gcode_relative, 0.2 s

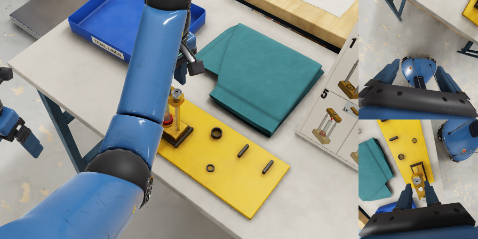R 641 -169 207, 0 0 -100, -88 48 0, 32. L 443 121 131, 8 -9 -99, -11 -99 9, 94. Base. Camera 108 -373 912, 53 19 -83, 31 -95 -2

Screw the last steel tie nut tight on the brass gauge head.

T1 G91 G1 X-2.8 Y-6.9 Z-0.1 A0.1 B0.0 C23.5 S32.4
